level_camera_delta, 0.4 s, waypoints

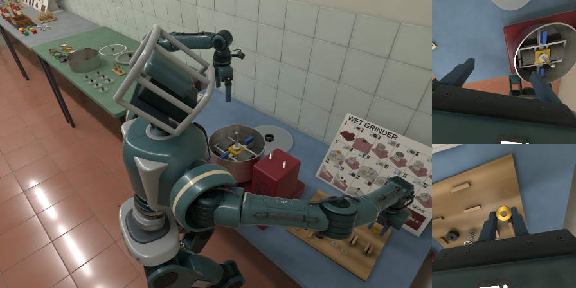R 520 886 570, 1 100 0, 69 0 -72, 29. L 7 599 1031, -1 100 0, 31 0 -95, 110. Base. Camera 952, -2 65 76, 100 4 0

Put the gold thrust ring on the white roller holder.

R463421525500495501472 L500500500 B500500500
